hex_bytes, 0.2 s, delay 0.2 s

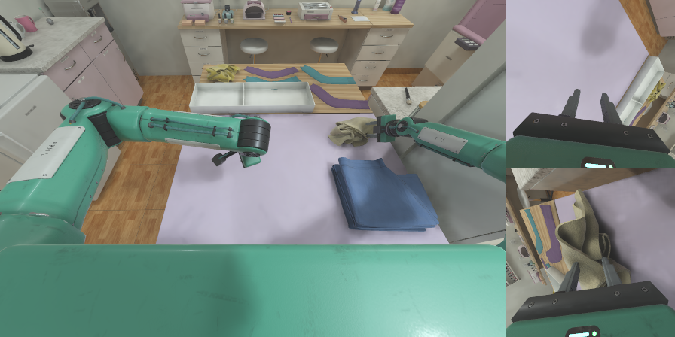R 554 611 629, -11 72 69, 10 70 -71, 44. L -40 482 383, -20 86 46, -33 -51 80, 40. Base. Head 0 56. Camera 1489, 0 83 55, 100 0 0

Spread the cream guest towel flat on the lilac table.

7FC7EA813800800800B14800800800800800800A28800800800800800
